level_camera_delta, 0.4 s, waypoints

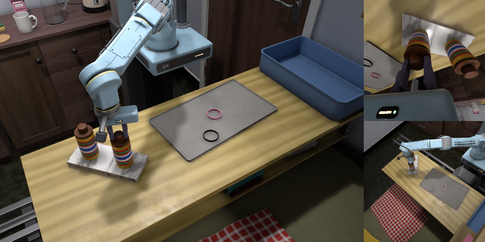R -207 628 625, 0 100 0, -98 0 -19, 28. Base. Camera 775, -1 68 74, 100 2 0

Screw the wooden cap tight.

R501502505500543500493 B500500500
